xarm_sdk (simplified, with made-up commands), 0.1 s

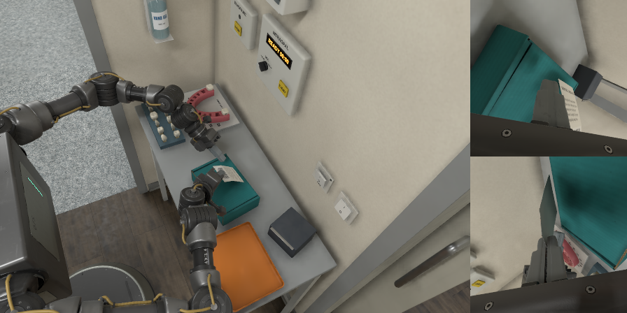R 643 27 158, 71 54 -45, -50 -6 -86, 0. L 693 118 110, 42 -61 -67, 38 -55 74, 0. Base. Camera 354 -543 1122, 31 51 -80, 89 -45 5
right.set_servo_cartesian([643.2, 26.6, 157.7, -117.6, 13.2, -59.7])
right.set_gripper_position(1)
left.set_servo_cartesian([692.8, 117.7, 110.3, 132.1, 0.0, 34.8])
left.set_gripper_position(0)
base.move(0.0, 0.0, 0.0)

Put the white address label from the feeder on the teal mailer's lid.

right.set_servo_cartesian([643.3, 26.7, 150.5, -117.4, 12.8, -60.2])
right.set_gripper_position(11)
left.set_servo_cartesian([692.9, 117.9, 110.1, 132.1, 0.0, 34.8])
left.set_gripper_position(1)
